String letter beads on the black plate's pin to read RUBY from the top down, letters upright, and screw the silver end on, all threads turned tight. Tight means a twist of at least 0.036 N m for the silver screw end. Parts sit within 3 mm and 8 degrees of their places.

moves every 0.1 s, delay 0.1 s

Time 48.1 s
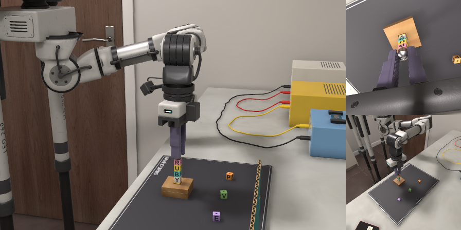C516 R503591485500600500555500584015e508541575

R500501500500555500500
R500501500500556499500e502512497
R500500500500555499500
R500500500501555500500
R500501500501555500500
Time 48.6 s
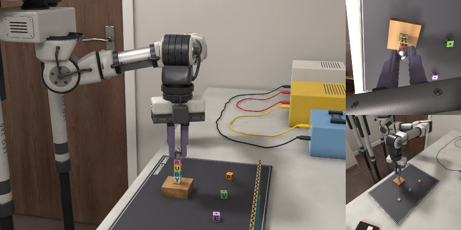C516 R503591485500600500600500496015e509547574

R500500500500555500500e499495501
R500500501500555500500
R501500500500555500500
R501501500500555500500
R500500500500555500500e500498500
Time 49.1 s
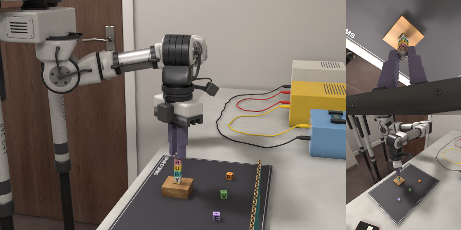C516 R503591485500600500549500413015e509548574

R500500500500555499500e499492501
R500501500500555499500
R500500500500555500500
R500500500500555500500e500502500
R500500500500555500500e499493502
